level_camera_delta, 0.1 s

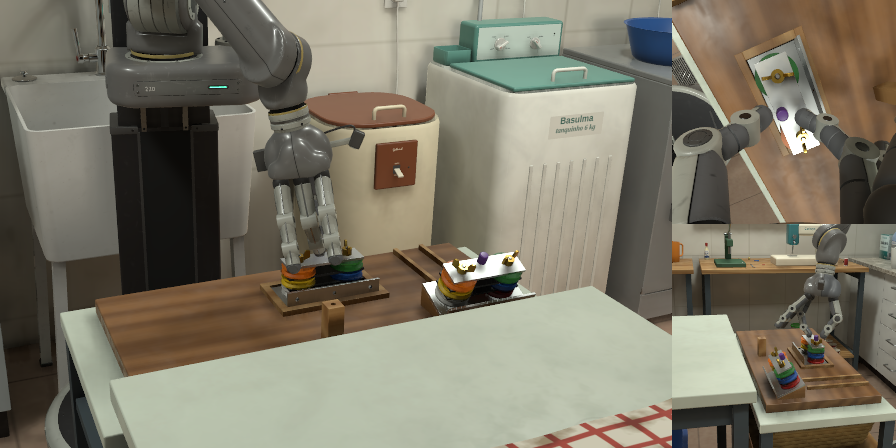R -13 528 1268, 24 97 -7, -3 -7 -100, 23, tips 0 -24 175, 30 115 165, 0 22 178, -30 114 166. Camera 1439, 1 37 93, 100 -3 0

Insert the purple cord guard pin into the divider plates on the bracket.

R499475501500503499512t500492500i500508493m500509500r500510492
